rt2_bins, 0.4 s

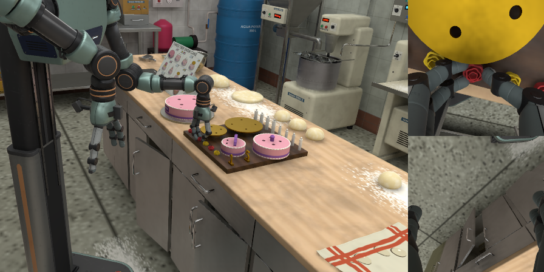R 359 -360 267, 0 0 -100, 0 100 0, 126, tips 0 -75 146, 12 74 147, -12 74 147. L 467 305 37, -1 1 -100, 82 -58 -1, 13, tips 0 15 145, 12 -16 146, -12 -15 146. Base. Camera 766 -1165 727, -17 89 -41, 97 22 6

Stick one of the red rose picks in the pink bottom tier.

0 128 128 128 128 128 128 0 128 128 128 128 128 128 128 128 128 127 131 153 128 128 126 254 128 128 128 128 128 128 128 128 128 128 128 128
